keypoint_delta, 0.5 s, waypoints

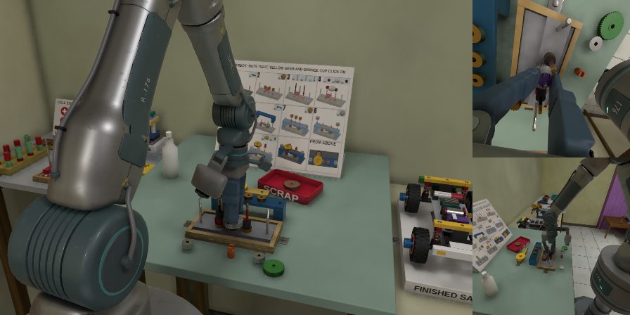R -10 520 838, -2 100 -9, -29 -9 -95, 21. Base. Camera 579, 0 40 91, 100 0 0

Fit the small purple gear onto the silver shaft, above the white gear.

R500501499504501516495499487 B500500500
